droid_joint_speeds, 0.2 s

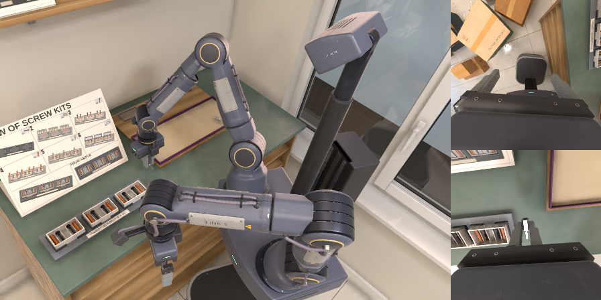R joints 34 20 5 116 -32 39 62, 351 -389 85, -1 0 -100, -92 -40 1, 14. L joints -25 19 0 90 -18 81 29, 430 118 318, 0 0 -100, 0 -100 0, 110. Torso joints 584. Base. Camera 535 535 1135, -33 -62 -71, -93 34 13

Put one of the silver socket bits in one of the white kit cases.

[-0.59, 0.37, 0.05, -0.28, -0.11, 0.14, 0.65, 0.89, 0.00, 0.00, 0.00, 0.00, 0.00, 0.00, 0.00, 0.00, 0.000, 0.000, 0.000, 0.00]
